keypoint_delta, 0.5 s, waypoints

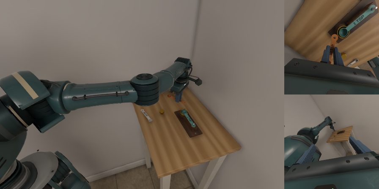R -347 266 -79, 63 12 77, 70 33 -63, 110. L 152 547 595, -1 100 0, -63 -1 -78, 13. Base. Camera 631, -5 64 76, 100 8 0

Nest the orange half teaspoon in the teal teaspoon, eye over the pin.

R500500500 L527508418500499508510499473 B500500500
